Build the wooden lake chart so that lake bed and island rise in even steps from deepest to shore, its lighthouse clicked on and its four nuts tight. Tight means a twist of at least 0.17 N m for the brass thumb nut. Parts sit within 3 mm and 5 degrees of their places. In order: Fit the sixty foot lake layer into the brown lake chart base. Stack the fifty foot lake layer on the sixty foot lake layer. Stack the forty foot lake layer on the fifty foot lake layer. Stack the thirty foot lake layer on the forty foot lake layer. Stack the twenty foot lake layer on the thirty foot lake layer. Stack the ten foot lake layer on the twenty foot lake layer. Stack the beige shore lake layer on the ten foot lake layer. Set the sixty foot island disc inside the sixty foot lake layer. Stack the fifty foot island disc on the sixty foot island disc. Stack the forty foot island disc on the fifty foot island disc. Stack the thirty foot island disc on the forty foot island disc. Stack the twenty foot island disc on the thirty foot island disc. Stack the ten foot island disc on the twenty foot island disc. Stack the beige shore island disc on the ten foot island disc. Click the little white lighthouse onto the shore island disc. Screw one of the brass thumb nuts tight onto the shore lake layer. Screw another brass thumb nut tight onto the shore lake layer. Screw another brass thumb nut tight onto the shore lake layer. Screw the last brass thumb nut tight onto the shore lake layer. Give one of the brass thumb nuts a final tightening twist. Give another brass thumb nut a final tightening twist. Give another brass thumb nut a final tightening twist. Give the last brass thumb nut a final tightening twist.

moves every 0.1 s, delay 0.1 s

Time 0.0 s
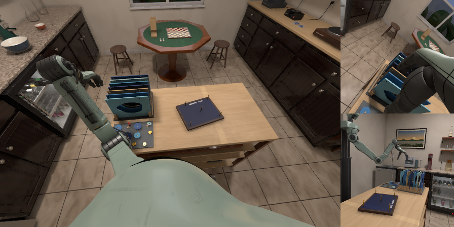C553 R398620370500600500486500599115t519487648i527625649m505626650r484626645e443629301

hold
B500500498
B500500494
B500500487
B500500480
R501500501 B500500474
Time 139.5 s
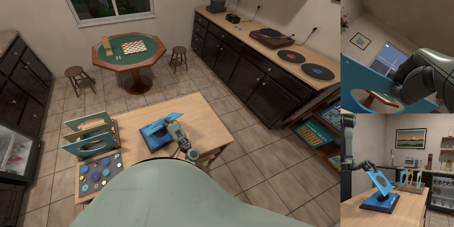C553 R492681359458554573472416547000t518546648i530563650m508565650r486552567e490665230

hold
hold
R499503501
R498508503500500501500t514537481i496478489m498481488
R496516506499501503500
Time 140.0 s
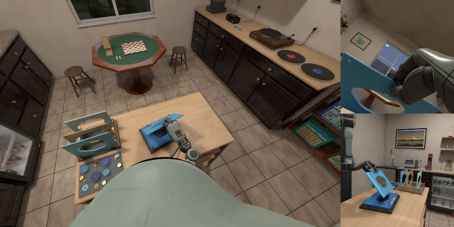C553 R492682360457555572473416548000t518546648i529564650m508565650r486552567e491665231

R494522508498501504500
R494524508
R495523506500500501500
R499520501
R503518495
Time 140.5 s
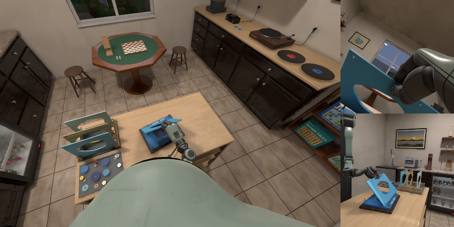C553 R489694363456554572477416549000t520546647i528565651m509565649r486552567e493665234

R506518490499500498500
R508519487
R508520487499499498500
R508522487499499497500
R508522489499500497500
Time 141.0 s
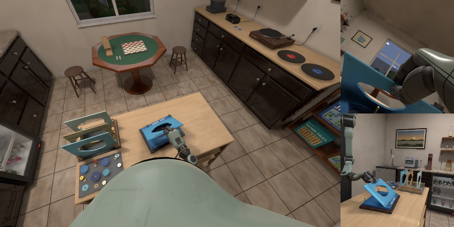C553 R493704358457556571474417549000t520546648i528564650m509564648r486552567e492665234

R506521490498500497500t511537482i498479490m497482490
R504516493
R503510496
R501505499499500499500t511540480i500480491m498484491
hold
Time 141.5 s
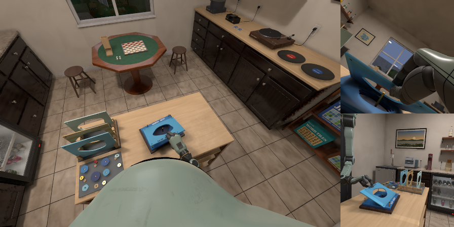C553 R496713353459558570471418550000t520544648i525563650m508563648r486552567e492666235

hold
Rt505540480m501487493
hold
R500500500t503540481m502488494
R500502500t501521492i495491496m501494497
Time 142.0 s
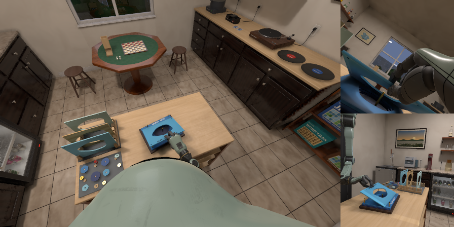C553 R496713353459558570470419550000t526543649i535562650m505561647r486552567e492666235

R500504499t499500500i499500500m499500500
R501508498t500499500i500501500
R502512497m499501500
R502513497t500501499i501501500
R501512498t500501499i500501500m499502500
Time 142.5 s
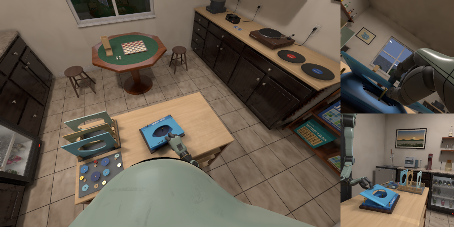C553 R496717352459558570470419550005t526539650i535563650m505562648r486552567e493666236

R501510498t500498499i501506499m499506500r500500501
R502508497t497495499i499515500m500514501r500498505
R503504494t495492499i497516500m502515502r500499506
R504499491t495491500i498513501m502515502r500499506
R504495489t497491500i497510500m502512501r500499506
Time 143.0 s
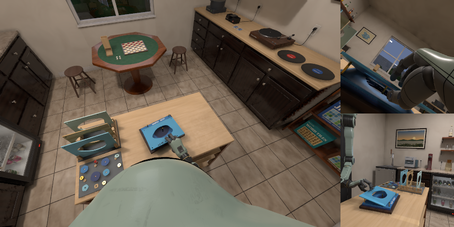C553 R497721350459559570470419550026t522532648i533579650m506577649r486551572e494666238

R505492489t498491500i498509500m502512500r500499505
R504489491t499490500i498510500m501512500r500498505
R502486495t499489500i499511500m501512500
R500484499i500509500
R500483501500499499500m500503500
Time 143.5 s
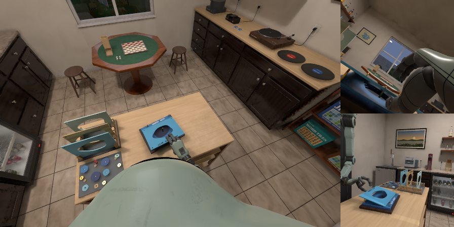C553 R499715345459559570470419551058t519518648i531594650m508596650r487548579e490665234

R498482502499495497500i500502500
R496481504497491495500
R494482506496487492500
R491486507495483489500
R487490507494481488500
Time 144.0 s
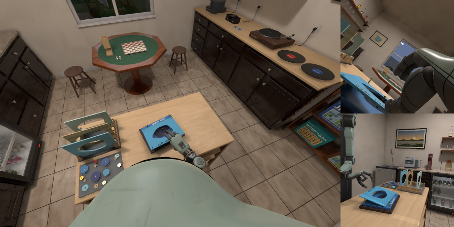C553 R497706347455567560454426548064t519515648i531597650m508598650r487548580e490665234

R484494508494480488500
R482497508494480489500
R481499509494480489500
R480501508494481488500
R480503508494481488500
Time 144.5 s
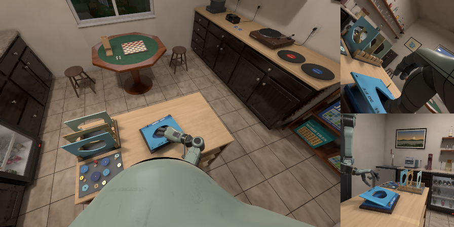C553 R487705350455583534423445533064t519515648i531597650m508598650r487548580e499666248

R479504508494480488500
R479506508493480488500
R479507507493481488500
R478508507494481489500
R478508507494481489500
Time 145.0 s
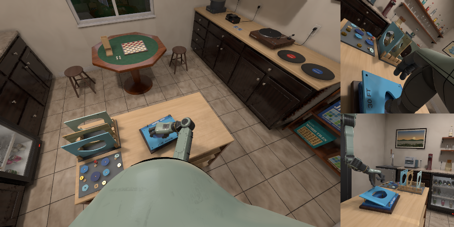C553 R476709353469595508405468506064t519515648i531597650m508598650r487548580e503663266

R478509507494481488500
R478510506494481488500
R479512506494481488500
R480513505495482489500
R482513504495484490500
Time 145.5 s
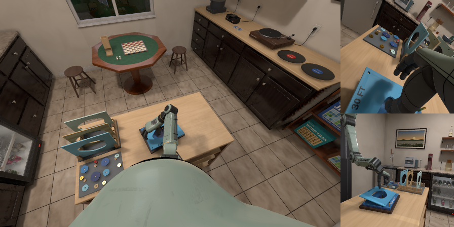C553 R465715356492599489404489473064t519515648i531597650m508598650r487548580e498655288

R486510503496487492500
R490506503498491494500
R494504502499495497500
hold
hold
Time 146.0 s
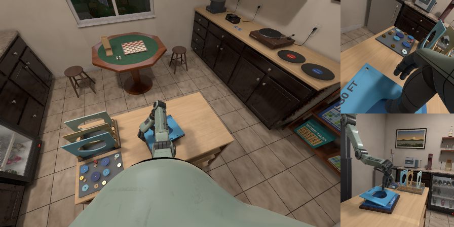C553 R460719357506598483410497456064t519515648i531597650m508598650r487548580e491647301

hold
R499502500
R498505500
R498507499500499500500
R498509499
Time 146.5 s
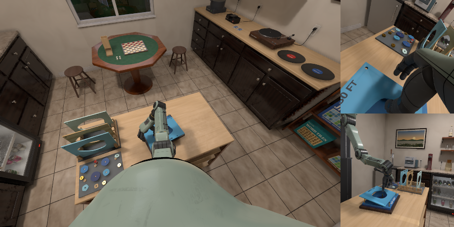C553 R460721357505598483410497456064t519515648i531597650m508598650r487548580e491647302

R499510499
R501509499
R501507499
R501505499
hold
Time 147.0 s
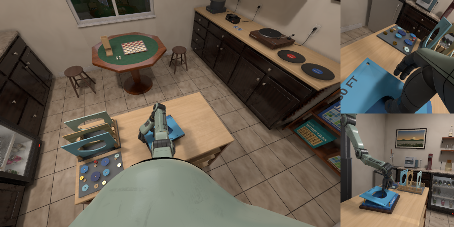C553 R459725357505598483411497455064t519514648i531597650m508598650r487548580e490646303

hold
hold
R499500499500499501500t500504500i500497500m500497500
R499500498t500506500i500495500m500495500
Rt501501500i500495500
Ri500495500m500495500
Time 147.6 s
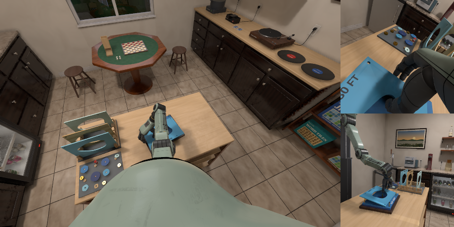C553 R459726356505598483411497454057t519518648i531594650m508594650r487548580e490646303

Ri500495500m500495500
Ri500495500
Rt500501500i500501500m501500500
Rt501513499i499497499m500497499r500500499
Rt502525497i499491499m500491498r500500496
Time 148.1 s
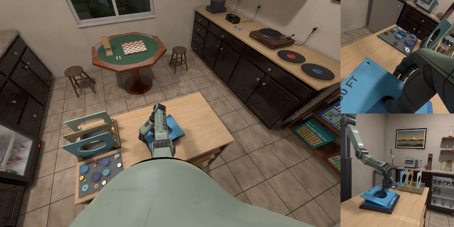C553 R459726356505598483411497454056t519515648i531590650m508590650r487548580e490646303

Rt503532494i499485497m499486496
Rt504528494i499485497m499486496r500500496
Rt504529493i498482496m499483495r500500497
R500500500r500500497
Rt505529494r500501497
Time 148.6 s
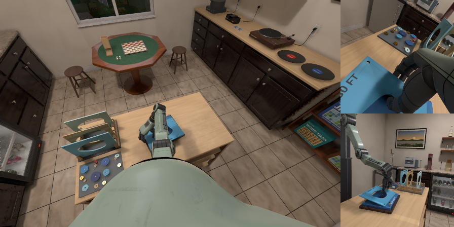C553 R459726356505598483411497454048t518521648i531589650m508589649r487548574e490646303

Rr500501497
R500499500
R500498499500500500500t504531493m500485496r500501497
R500496499502500500500
R501494499504500501500
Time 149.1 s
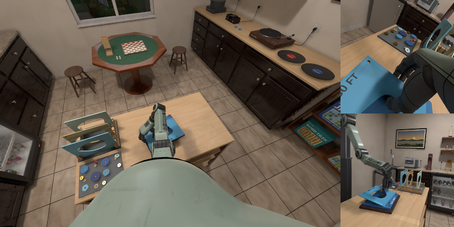C553 R459725356505599484411497454048t519520648i530588650m508588650r487550570e490646302

R501492499506499502500t504531493i499484497r500501498
R502491499507499504500
R502491499508498504500
R502491499508498504500
R502491500506499503500
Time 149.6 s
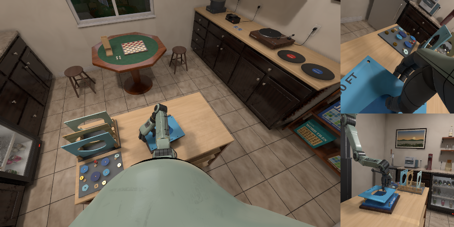C553 R460721356499600496413498451048t520520649i531588650m508587650r486551567e492652294

R503491501504499502500
R502493501502498501500
R501496501
hold
hold
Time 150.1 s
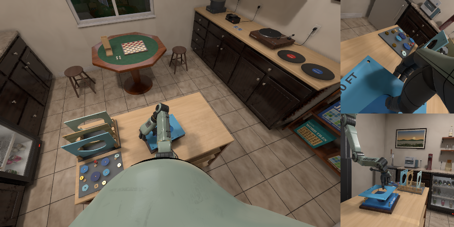C553 R461718357496600501414497449048t520520649i531588650m508587649r486551567e493654291

R500499500501500499500
hold
hold
R498500503500503499500
R496500506500506499500
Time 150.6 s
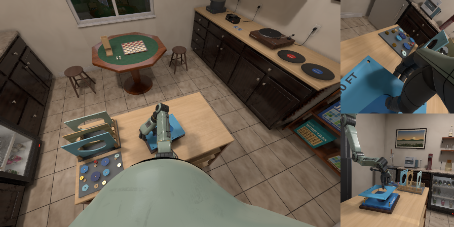C553 R461718357496600502414498450048t520520649i531588650m508587649r486551567e493654290

R494499512500511499500
R493499518500517498500
R493499524501523498500
R493499527501527499500
R496499528501529500500
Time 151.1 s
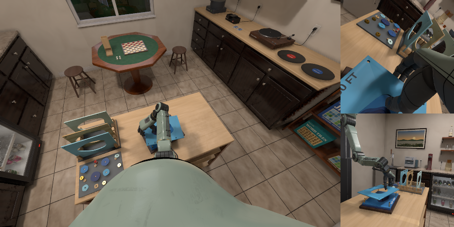C553 R457718366499600502402499479048t520520649i531588650m508587649r486551567e493653292

R500499528501530500500t501531493m499487496r500501500
R503499528501530500500
R506499528501530500500
R510500527501530499500
R513500526501529499500
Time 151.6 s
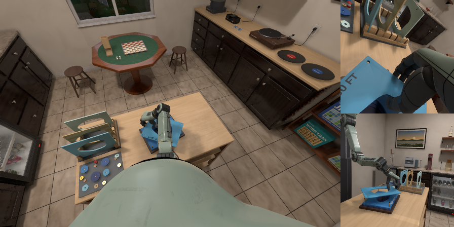C553 R458717382499600502406499535048t520520649i531588650m508587649r486552567e494654290

R516499524501529500500
R518499522501530499500
R521500520501530499500
R523499518501530499500
R525499515501530499500
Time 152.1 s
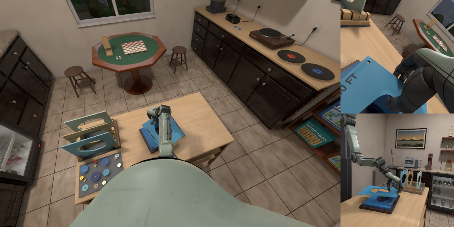C553 R468717395501600502439499579048t520520649i531588650m508587649r486552567e495656287

R526500512501529499500
R528500509500529499500
R529500506500530499500
R529500503500530499500
R529500499500530499500
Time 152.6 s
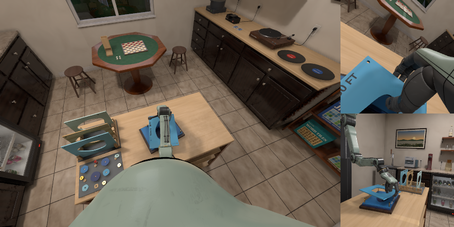C553 R483718400501600502491498600048t520520649i531588650m508587649r486552567e495657284

R529500496500530499500
R529501493499529499500
R528500490499529499500
R526500487499530499500
R524500484499530499500
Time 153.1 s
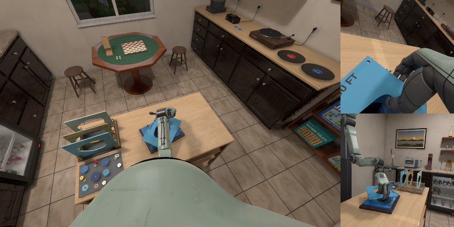C553 R498718397502600501545498589048t520520649i531588650m508587649r486552567e494658281

R523500482499529499500
R520500482499526499500
R515500484499522500500
R510500488499515500500
R506500492499509499500
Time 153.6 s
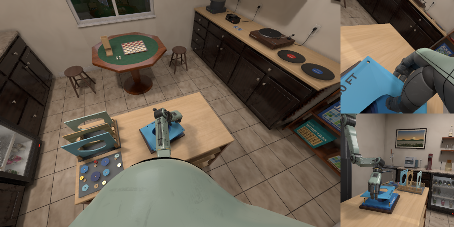C553 R508718388502600501581498559048t520520649i531588650m508587649r486552567e493659281

R503500496
R501500498499501500500
R500499499498500501500
R500499500
hold
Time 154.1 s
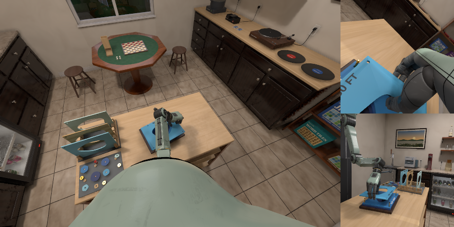C553 R509718386503600499584498554048t519520649i531588650m508587649r486552567e493658281

hold
R499500502500501501500
R497501504
R496502507
R495503509
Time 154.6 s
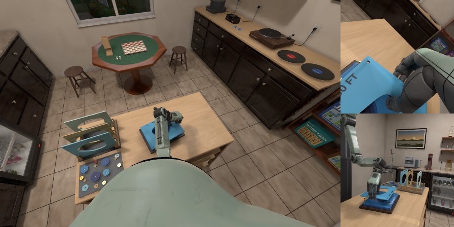C553 R509719388502600499584499554048t519520649i531588650m508587649r486552567e493658282

R495503509499501501500
R496503507
R497503504
R499503501
hold
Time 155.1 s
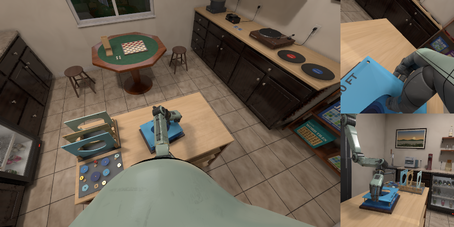C553 R506721391502600498585499553048t519520649i531588650m508587649r486552567e492656287

hold
hold
R500501500
R500502501
R500503501
R500505500
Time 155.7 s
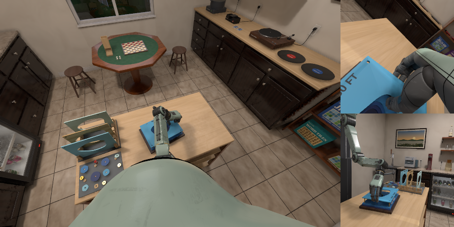C553 R506722392502600498585499553048t519520649i531588650m508587649r486552567e492655288

R500505499
R500503500
hold
hold
hold
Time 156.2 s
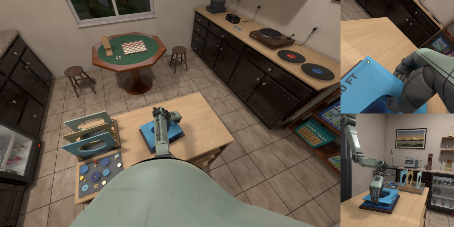C553 R507724392502600498585499553048t519520649i531588650m508587649r486552567e492655288

R500503499
R500506499500500500500
R500509500
R499509500501500499500
R499507500501500499500
R500504500501500499500
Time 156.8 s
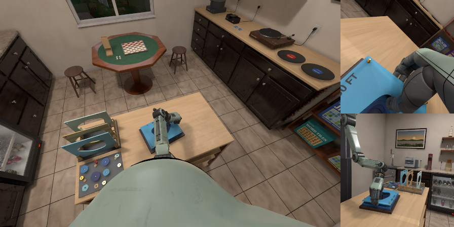C553 R506728392503600499585498553048t519520649i531588650m508587649r486552567e491655288

R500501500
R500501499
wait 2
R500501499500500500500t501516498i499492499m500493499
Rt499500500i500499500m500499500
Rt500499500i500501500m500501500
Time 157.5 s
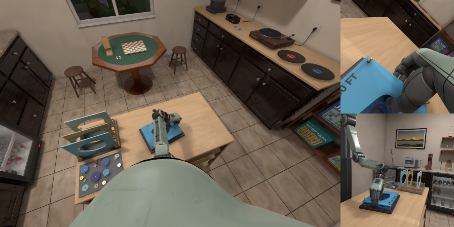C553 R506729392504600500585496553048t519520649i531588650m508587650r486552567e491655288

hold
Rt501500500i500501500m500501500
Rt500499500i500501500m500501500
R500498500t500495500i500505500m500505500r500500501
R500494500i500506500m500507500r500498505
R500484501t500498500m500505500r500499506
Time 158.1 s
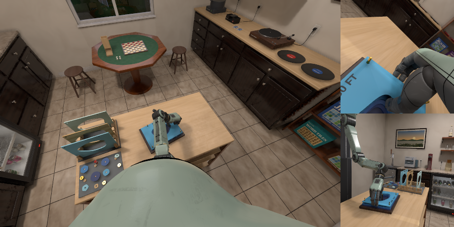C553 R506728391504600500585496553055t519517649i531591650m508591650r486552567e491655288

R500476501t500502500i500501500m500502500r500499506
R500476500r500499506
R500482500r500499505
R500491500t500501500r500498505
Rr500499503
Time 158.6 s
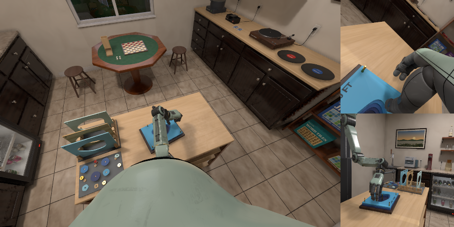C553 R506718392504600501585496553060t519516649i531595650m508596650r487549577e491656286

hold
R500500500
hold
R500499500
Re500506500
Re500511500
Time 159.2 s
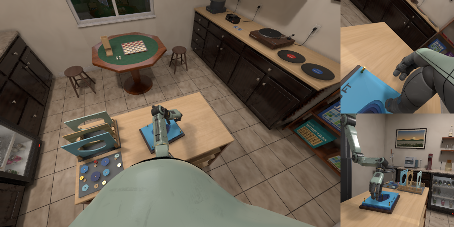C553 R506717392504600500585496553060t519517649i531595650m508596650r487548580e491656286

Re500514500
Re500516500
R500499500e500518501
Re500519501
Re500519502
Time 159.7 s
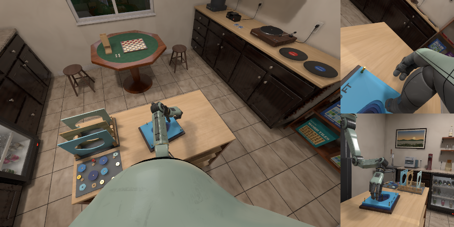C553 R506708392504600500585496553060t519517649i531595650m508596650r487548580e491655286

R500500500e500518502
Re500515502
Re500512502
R500500501e500509502
R500501500e500506502
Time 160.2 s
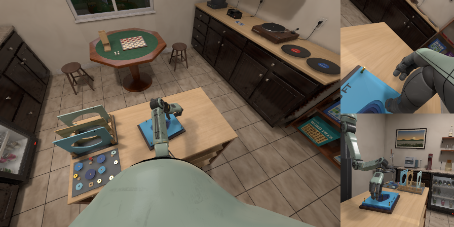C553 R506699392504600500585496553060t519517649i531595650m508596650r487548580e491655287

hold
hold
hold
R495498498500498500500t500504500i500496500m500496500
R489495496500497500500t500507500i500493500m500493500
R479492491500494500500t500510500i500490500m500490500
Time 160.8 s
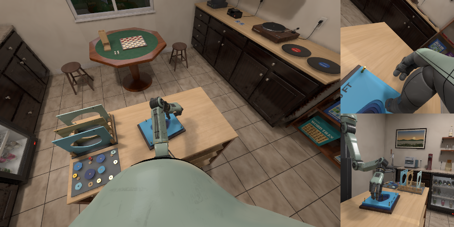C553 R506698391504600500584496554058t519517649i531594650m508595650r487548580e491656287

R469488487501491500500t500511500i500489500m500489500
R461484484501489499500t500510500i500494500m500495500
R456482483501488499500t500503500i500494500m500495500
R454482482500487500500t500503500m500496500
R454481481500487500500t500502499i500497499m500497499
